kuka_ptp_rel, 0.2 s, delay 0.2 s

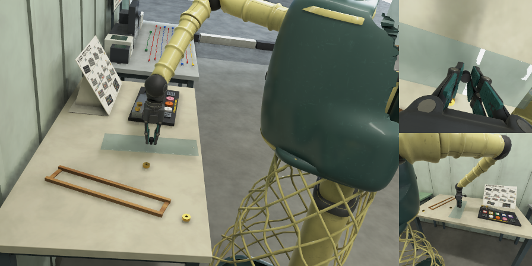R joints 97 13 50 107 -95 -51 -29, 601 61 65, 0 0 -100, -85 -52 0, 19. Torso joints 848. Base. Camera -65 1193 835, 33 -81 -48, -89 -44 13

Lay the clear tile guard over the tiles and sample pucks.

PTP_REL {A1 1.56, A2 3.61, A3 -0.53, A4 0.75, A5 0.83, A6 -0.24, A7 4.62}
GRIP(8.6)
SET_torso({t1 -0.9})
